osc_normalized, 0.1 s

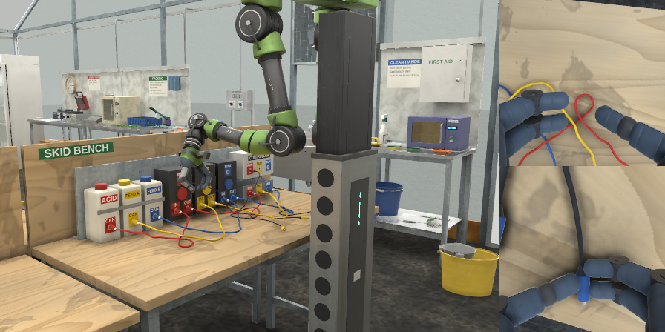R 116 -468 -1, 7 -14 -99, 63 -76 16, 4, tips 0 -10 126, 12 10 129, -12 12 130. L 262 333 203, -26 0 -97, 0 100 0, 24, tips 0 21 130, 12 -20 130, -12 -20 130. Base. Camera -920 1420 546, 65 -74 -16, -75 -66 0

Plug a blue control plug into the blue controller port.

[0.000, 0.000, 0.000, 0.000, 0.000, 0.000, 1.00, 0.000, 0.000, 0.000, 0.000, 0.000, 0.000, 0.000, 0.000, 0.000, 0.000, 0.000, 0.000, 0.000, 0.000, 0.000, 0.62, 0.000, 0.000, 0.000, 0.000, 0.000, 0.000, 0.000, 0.000, 0.000, 0.000, 0.000, 0.000]
